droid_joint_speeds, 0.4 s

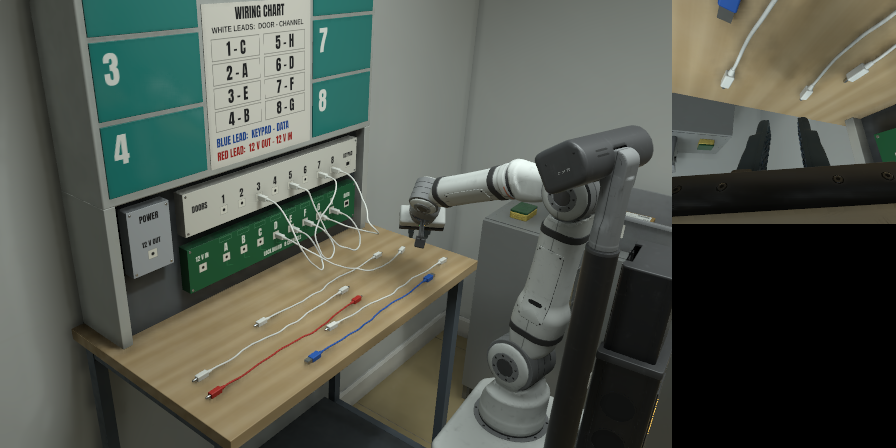R joints 14 -13 127 -44 42 72, 429 -203 93, 35 -57 -74, 86 51 1, 28. Torso joints 289. Base. Camera -236 1134 774, 52 -75 -41, -81 -58 2

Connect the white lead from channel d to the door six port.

[-0.03, 0.51, -0.25, -0.26, 0.03, 0.55, 0.75, 0.000, 0.000, 0.000, 0.000]
